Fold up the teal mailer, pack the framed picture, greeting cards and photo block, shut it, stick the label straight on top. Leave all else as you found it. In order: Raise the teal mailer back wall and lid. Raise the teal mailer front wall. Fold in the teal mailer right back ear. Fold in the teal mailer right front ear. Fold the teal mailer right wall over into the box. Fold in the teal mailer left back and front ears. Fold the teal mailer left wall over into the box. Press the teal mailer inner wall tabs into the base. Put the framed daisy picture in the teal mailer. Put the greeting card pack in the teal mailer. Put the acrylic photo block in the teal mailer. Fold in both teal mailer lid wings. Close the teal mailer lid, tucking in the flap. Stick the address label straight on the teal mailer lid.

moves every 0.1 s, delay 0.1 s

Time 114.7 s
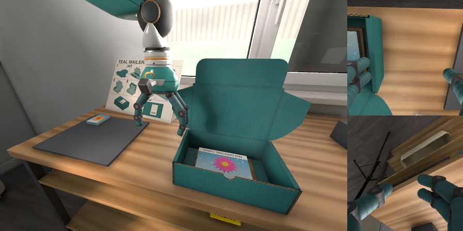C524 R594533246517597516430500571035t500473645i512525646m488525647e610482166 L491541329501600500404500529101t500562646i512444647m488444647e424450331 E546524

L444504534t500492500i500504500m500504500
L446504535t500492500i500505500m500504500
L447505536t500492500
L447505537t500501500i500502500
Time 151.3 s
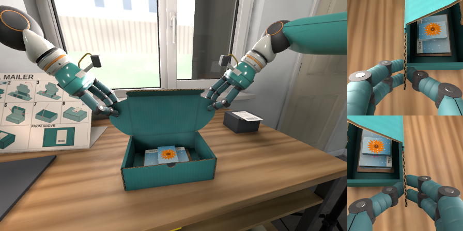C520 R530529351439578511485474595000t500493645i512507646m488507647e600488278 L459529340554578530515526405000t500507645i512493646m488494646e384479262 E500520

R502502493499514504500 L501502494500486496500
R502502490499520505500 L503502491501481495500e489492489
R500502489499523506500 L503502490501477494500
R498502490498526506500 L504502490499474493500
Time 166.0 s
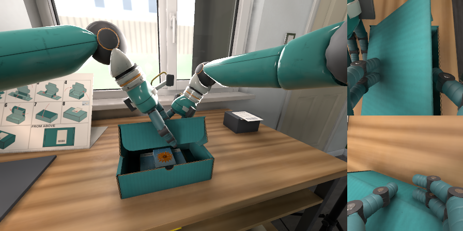C520 R494555353447584500575548545020t500481645i512518646m488518647e556494286 L498541330547586518525507403070t500544646i512458647m488457647e412505275 E500520

R499500501
hold
hold
hold
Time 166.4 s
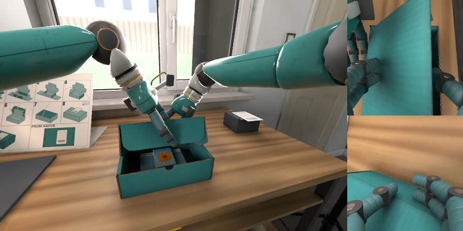C520 R494555353446584500575548545020t500481645i512518646m488518647e555494286 L498541330547586518525507403070t500544645i512458647m488457647e412505275 E500520

R515493508503498500500
R528485513505496501500
R531475509506495501500
R525470499506495501500e546493500
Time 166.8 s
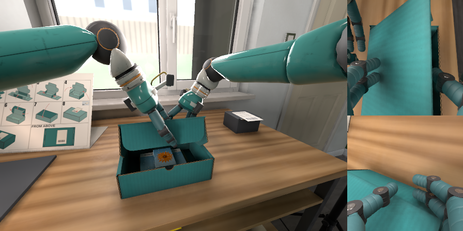C520 R500552356446584501574546549020t500481645i512518646m488518647e559493286 L498541330547586518525507403070t500544645i512458647m488457647e412505275 E500520

R521466490506495501500
R515466482506495501500 Lm500501500
R509467476506495501500
R504471470506495501500
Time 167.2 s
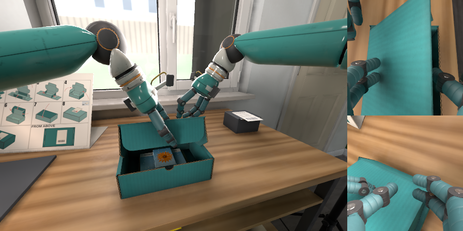C520 R510536352445583506569541560020t500481645i512518646m488518647e580490285 L498541330547586518525507403070t500544645i512458647m488457647e412505274 E500520

R499476465505495501500
R497484463505495501500
R498495473 Lt500498500
R500506484
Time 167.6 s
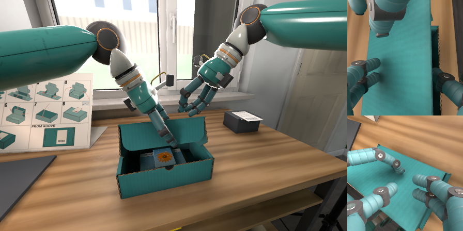C520 R510527337443582510564536567020t500481645i512518646m488518647e595489280 L498541330547586518525507403070t500544645i512458647m488457647e412505274 E500520

R501510491 L500503499502500501500
R502511491 L500505496503500501500m500502500
R503511491 L500507494504499501500
R503512491 L501507494505499501500
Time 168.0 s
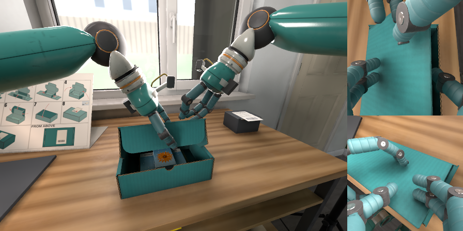C520 R511531333443582510564537567020t500481645i512518646m488518647e599492277 L498542328546586521525510404071t500545646i512458647m488456646e412505274 E500520

R502512491e507503495 L501507493506500501500
R502514491 L501507493505500501500
R502515492 L501507495t500496500m500504500
R502515493m500501500 L501507497m500505500
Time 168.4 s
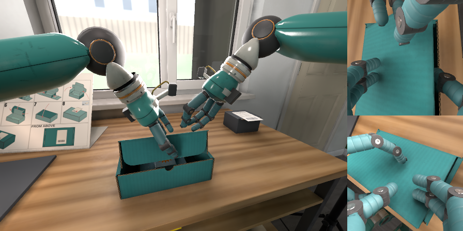C520 R511535329443582510564537567020t500481645i512518646m488517646e602493275 L498545326545585528525518405072t500545646i512458647m488455647e410508272 E500520

R501511495 L501505498500500500500
R501507497 Li500502500m500503500
Rm500501501 Lt500493500i500505500m500505500
hold
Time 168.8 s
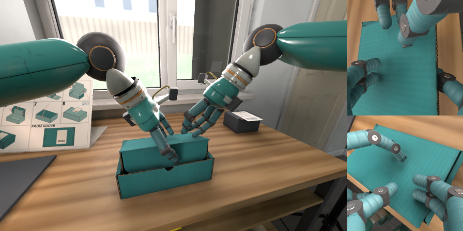C520 R512538328443581510564537568020t500481645i512518646m488518646e603495274 L498546325544585529525519405073t500546646i512458647m488454646e410509271 E500520

hold
R501507497 L500500498498500500500
R501512495 L501500495497500499500
R501515494 L502500492496500499500t500495499i500499499m500505500
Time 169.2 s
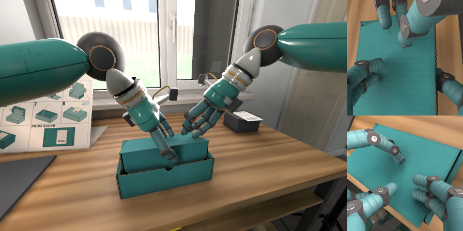C520 R512539327443581510564537568020t500481645i512518646m488518646e603496274 L499547324544585527525518405070t500545646i512462647m488455646e410509271 E500520

R501515495 L502498491496500499500t500497499m500503500
R501516496 L503495490496500499500t500496500m500503500
R501514497m500502501 L502492490496500499500t500502500i500495500m500499500
R501512498 L496485492
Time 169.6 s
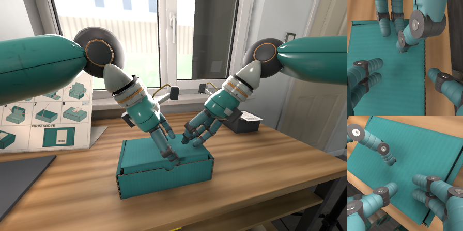C520 R512545326443582510564537567020t500481645i512518646m488518646e603498272 L500545320546586523525512404064t500541645i512461646m488458646e409510271 E500520

R500508499m500502501 L493484495
L495491498
hold
hold
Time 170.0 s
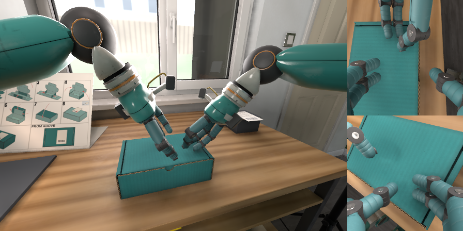C520 R512547326443582509564537567020t500481645i512518646m488517647e603500272 L498540318546586522525511404069t500544645i512457646m488457646e407507271 E500520

R500500500 L500500500
Rm500503501
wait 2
Rm500503501
R500501500 L500499500
R500503501 L499497500
R500505501 L494495500501504502500
R500507500m500504501 L482495498504515509500
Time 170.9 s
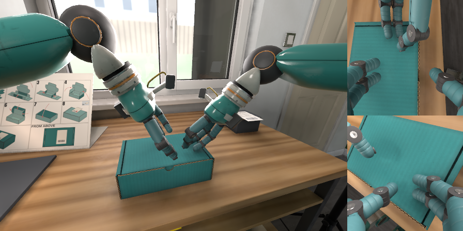C520 R512547326443582509564537567020t500481645i512518646m488517646e603500272 L498540318546586522525511404069t500544645i512457646m488457646e407507271 E500520

R500506500 L471496497506524514500
L467496496507527516500
R500504499500500500500m500506502 L467497496507527517500
L468496496507527517500
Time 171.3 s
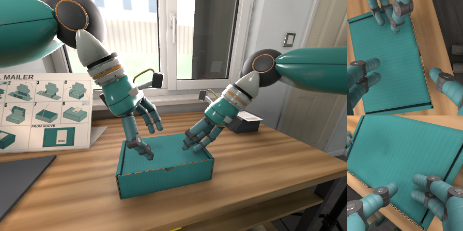C520 R513549326443582510564537567019t500481645i512518646m488516646e603501271 L487538317536592517493521402070t500544645i512457646m488457646e402500271 E500520

L468496496507527517500
Rm500507502 L468496496508527517500
L468496496508527517500
Rm500508503 L468496496507527517500
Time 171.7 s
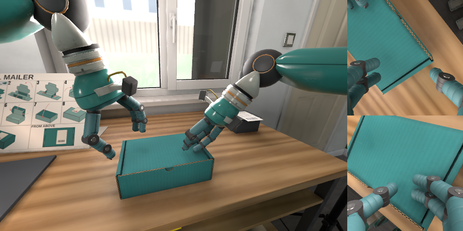C520 R513549326443582510564537568019t500481645i512518646m488516646e603501271 L473536315518597517450524417070t500544645i512457646m488457646e397491271 E500520

Rm500508503 L468496496507527517500
Rm500509503 L468497495507527517500
L468497495507527517500
L468497495507527517500
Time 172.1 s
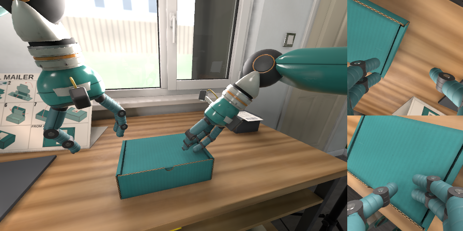C520 R513548326443581510564537568019t500481645i512518646m488516646e603501271 L459535313502597524417515446070t500544645i512457646m488457646e390484268 E500520

Rm500510504 L473497496506523514500
L485498498503513508500
R500504500
L501500501500500500500
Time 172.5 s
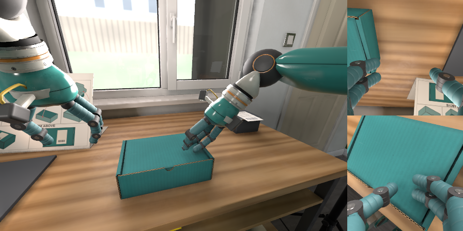C520 R513548326443582510564537568020t500481645i512518646m488517646e603501271 L448534311492594533403500475070t500544645i512457646m488457646e384480263 E500520

Rm500511503
R500500500t500495500i500505500m500517503 L500500500
R502489500m500518503
R511479505504499497500m500518502
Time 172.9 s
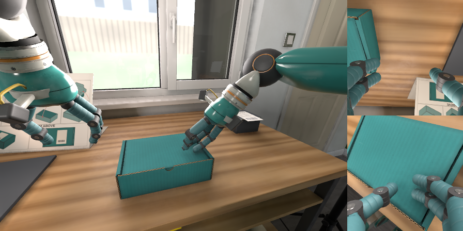C520 R512548326443582510564537567021t500480645i512519646m488518646e603500272 L448534311492594533403500475070t500544645i512457646m488457646e384480263 E500520

R528473515513494491500m500507500
R543477523521491485500m500494498
R549484527524489483500m500490498
R551492527524489482500
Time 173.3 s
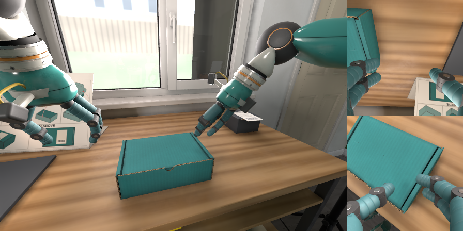C520 R524539332452585521562516577034t500476645i512523646m488532648e609492271 L448533311492594533403500475070t500544645i512457646m488457646e384479262 E500520

R552498528525490482500e521486486
R552503528525490482500e521490483
R552506528524489482500e519495482
R552509528524489482500e517500481
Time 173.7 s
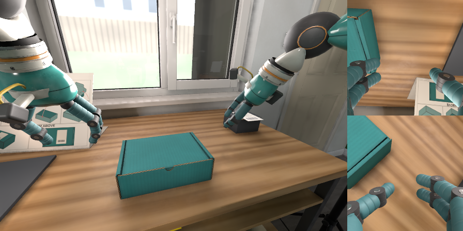C520 R546537344470583546548471583030t500476645i512523646m488524647e618486265 L448533311492594533403500475070t500544645i512457646m488457646e384479262 E500520

R552511529525490482500e516504481
R551512528525490482500
R551513528525489482500
R551514529525489483500
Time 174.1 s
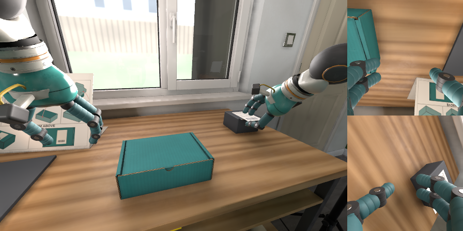C520 R566540356480571568526437573030t500476645i512523646m488524647e624488257 L448534311492594533403500475070t500544645i512457646m488457646e384480262 E500520

R552515530525490483500
R543513524521491485500
R524508512512495491500
hold
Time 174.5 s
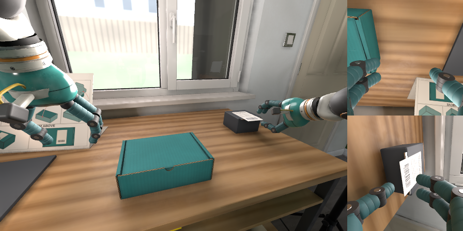C520 R587545369483547586497412547030t500476645i512523646m488524647e626497252 L448533311492594533403500475070t500544645i512457646m488457646e384480262 E500520

hold
hold
hold
R497505507
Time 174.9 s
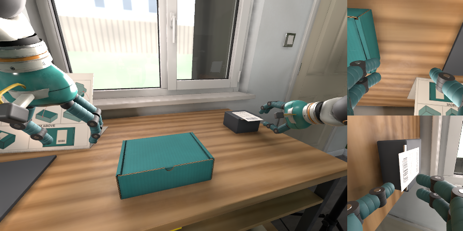C520 R591546371483542589491409541030t500476645i512523646m488524647e625499251 L448533311492594533403500475070t500544645i512457646m488457646e384480262 E500520

R494509513500499501500
R492510515500498500500
R492510515
R494509514500499500500
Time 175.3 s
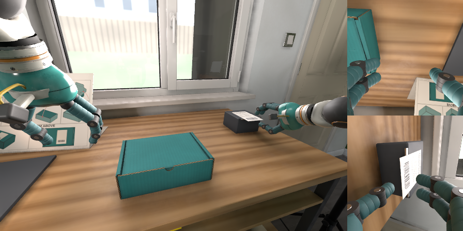C520 R589549375481542589491409541030t500476645i512523646m488524647e622500255 L448534311492594533403500475070t500544645i512457646m488457646e384480262 E500520

R497507512
R499503507
hold
hold
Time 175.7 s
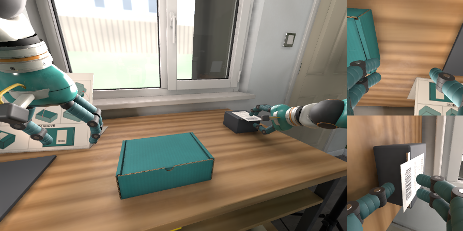C520 R587552380480542589491409541030t500476645i512523646m488524647e617501260 L448534311492594533403500475070t500544645i512457646m488457646e384480262 E500520

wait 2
Rt500505500i500496500m500495500
hold
Rt500505500i500496500m500495500
Rt500505500i500496500m500495500
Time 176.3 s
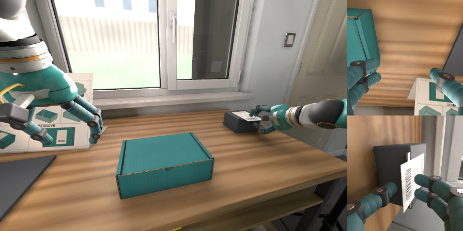C520 R587552380480542589491409541024t500479645i512521646m488520647e617501260 L448534311492594533403500475070t500544645i512457646m488457646e384480262 E500520

Rt500505500i500496500m500495500
Rt500505500i500496500m500495500
Rt500505500i500496500m500495500
Rt500505500i500496500m500495500
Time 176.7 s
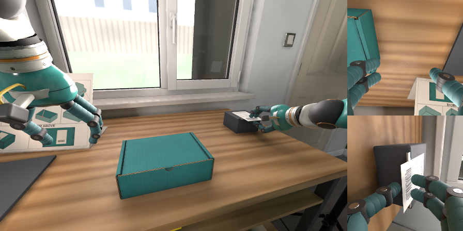C520 R587552380480542589491409541014t500485645i512517646m488515647e617501260 L448534311492594533403500475070t500544645i512457646m488457646e384480262 E500520

Rt500505500i500496500m500495500
Rt500505500i500496500m500495500
Rt500505500i500496500m500495500
Ri500496500m500494500
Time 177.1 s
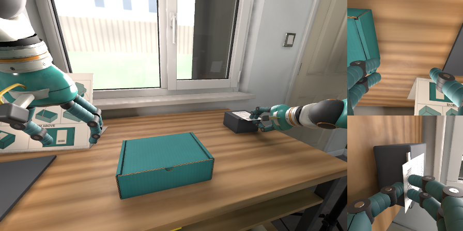C520 R587552380480542589491409541002t500491645i512512646m488509647e617501260 L448534311492594533403500475070t500544645i512457646m488457646e384480262 E500520

R500500501i500496500m500499499
Rt500501499i500495500
Rt500502499i500499500m500496499
Rt500505498i500498499m500493498
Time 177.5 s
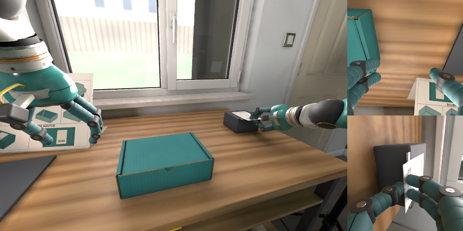C520 R587552380480542589491409541000t500492646i512508647m488509647e617501260 L448534311492594533403500475070t500544645i512457646m488457646e384480262 E500520

Rt500507497
hold
Ri500498499
hold
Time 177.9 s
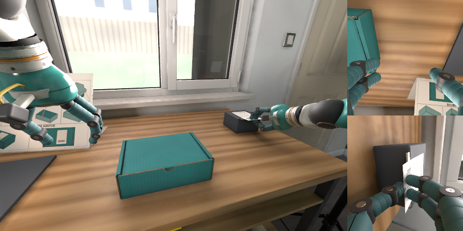C520 R587552380480542589491409541000t500493646i512508646m488508647e617501260 L448534311492594533403500475070t500544645i512457646m488457646e384480262 E500520

hold
R501497494t500505498 L508501520498502496500t500491500i500509500m500509500
R502491488 L517501539496504493500t500488500i500512500m500512500
R504482479 L523501545495504492500t500488500i500512500m500512500
R506468474i500497498 L527502542495504491500t500488500i500512500m500512500
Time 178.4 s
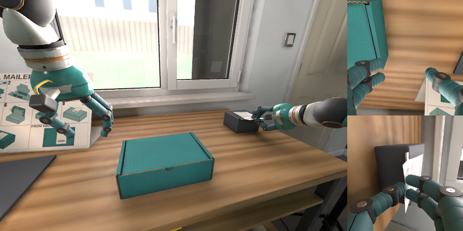C520 R587550376481542589491409541000t500494645i512509646m488507647e619501258 L452534321499596529402506479053t500535645i512465646m488465647e388481265 E500520

R506460473 L531504539495504491500t500499500i500501500m500501500
R501460476e522468482 L533505536495504491500t500493498i500505499m500506499
R481473477501500501500e512487487 L537506532496505491500t500497500i500503500m500503500e536505521
R459491476502499501500 L539507529496505491500t500496500m500505500
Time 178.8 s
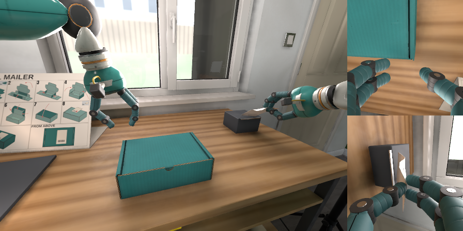C520 R588533365481542589491409541000t500494645i512509646m488506647e630490248 L466536338514597521403517484039t500528645i512472646m488472646e401484275 E500520

R448499475503499501500 L541507525496504492500t500498501i500503501m500504501
R447499474503499501500t500503499i500497499m500498499 L544509522495504492500t500496500i500502500m500503500
R448499474503499501500 L546509519496504491500t500487496i500509498m500509497
R448499475503499501500e486526504 L543509515496504492500t500498500i500502500m500503500
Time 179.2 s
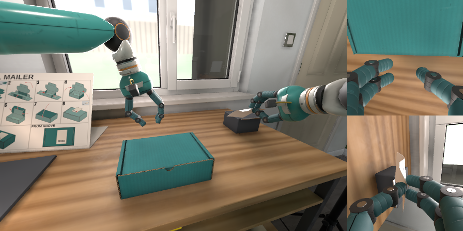C520 R570532355479539590492408538000t500494645i512509646m488506647e629498246 L482539347525596513404527488032t500524645i512475646m488477647e419487283 E500520

R448500475503500500500e483526507 L526505508498502495500t500503501m500499501
R447499474503500500500e479527509 L509501503
R447500474503499501500e476529509
R447499474503499501500e472530509 L499500500500500500500
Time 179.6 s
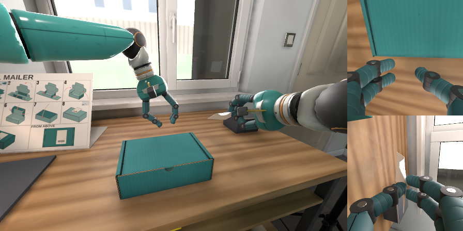C520 R548532344479535591492406534000t500494645i512509646m488507647e622510248 L494541351533594509406534490028t500523645i512478646m488479647e431488285 E500520

R448500475503499501500e468530510
R448500475503499501500e464528510
R448500474503499500500e461527510
R448498474503499500500e458525509
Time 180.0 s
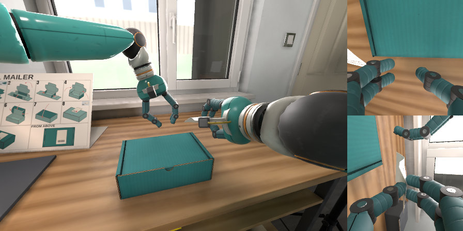C520 R525532333477530592493405530000t500494645i512509646m488507647e608522252 L494541351533594508406534490029t500524645i512477646m488478647e431488286 E500520

R448499474503499501500e455524507
R452499477503499501500e456520505 L500500500
R470500485e471512502
R489500495e489504501
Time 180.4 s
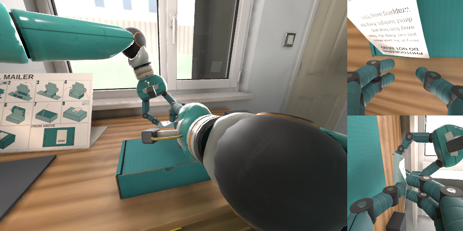C520 R502531321476526593494403525000t500494645i512509646m488507647e590532255 L494541351533594509406534490029t500524645i512477646m488478647e431488286 E500520

Re499500500
hold
hold
hold
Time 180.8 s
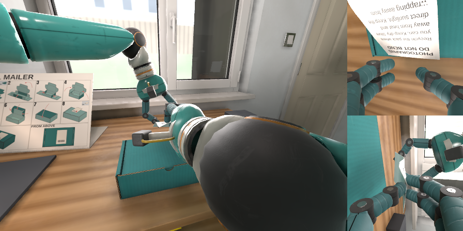C520 R501531321476526593494403525000t500494645i512509646m488507647e587533255 L494541351533594509406534490029t500524645i512477646m488478647e431488286 E500520

R500506500501500496500
R500512499502500493500
R500515499502499491500
R500516499502499491500
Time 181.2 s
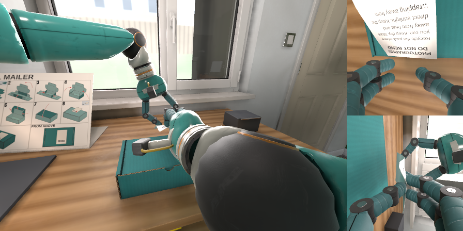C520 R501534321477526594487404523000t500494645i512509646m488507647e587533255 L494541351533594509406534490029t500524645i512477646m488478647e431488286 E500520

R500515499e501500499
R500516499499500498500
R501514499493500498500
R501514497485500497500
